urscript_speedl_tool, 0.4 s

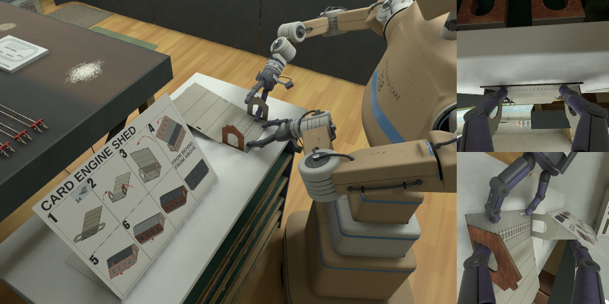R 77 728 892, -46 50 -74, -26 -87 -42, 126, tips 0 -73 146, 0 74 147. L 96 792 839, -71 56 43, -52 0 -85, 88, tips 0 53 146, 0 -52 147. Base. Camera 807, 0 72 69, 100 0 0

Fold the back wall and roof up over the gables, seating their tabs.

speedl(in_tool([-0.009, 0.032, -0.031, 0.01, 0.02, -0.01]), a=5) # right
rq_move(0) # right
set_thumb([0.000, 0.000, 0.000]) # right
set_index([0.000, 0.000, 0.000]) # right
speedl(in_tool([0.010, 0.000, 0.009, 0.00, 0.00, 0.00]), a=5) # left
rq_move(78) # left
set_thumb([0.000, 0.000, 0.000]) # left
set_index([0.000, 0.000, 0.000]) # left
set_base([0.000, 0.000, 0.000])
